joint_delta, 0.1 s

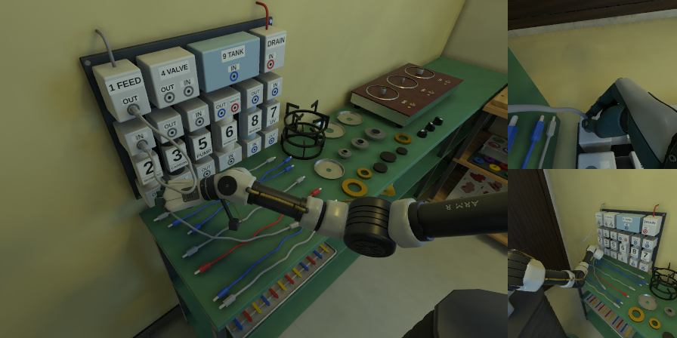R joints 37 14 61 52 -32 -89, 723 -318 899, 73 -27 -62, 57 74 34, 0, tips 16 36 126, 16 52 126, 7 43 71, -10 40 64, -21 39 57. Torso joints 374. Base. Camera 388 118 1481, 15 -73 -67, -98 -21 1

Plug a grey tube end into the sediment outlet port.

R506503491505512485501t499509498i500496499m500500500r500500500l500500500 B500500500
